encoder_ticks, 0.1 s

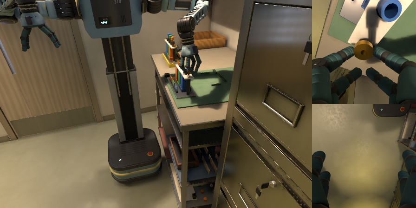R joints 101 94 -77 136 -73 107 134, 303 -329 1209, 0 0 -100, 0 100 0, 112, tips 19 -66 131, 19 66 131, -19 66 131, -19 -66 131. L joints 52 85 -69 128 -114 75 162, 393 342 1025, 18 9 -98, -43 90 0, 24, tips 19 20 131, 19 -21 131, -19 -11 129, -19 11 128. Torso joints 840. Base. Camera 1253 -18 1402, -84 16 -52, 22 97 -6
3193,3122,1169,3600,1215,3260,3577,112,19,-66,131,19,66,131,-19,66,131,-19,-66,131,2640,3014,1267,3502,749,2904,3888,24,19,20,131,19,-21,131,-19,-11,129,-19,11,128,840,0,0,2048

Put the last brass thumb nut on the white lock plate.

3193,3122,1169,3600,1215,3260,3577,112,19,-66,131,19,66,131,-19,66,131,-19,-66,131,2637,3012,1265,3500,743,2899,3890,9,19,14,129,19,-11,128,-19,-11,129,-19,11,129,840,0,0,2048
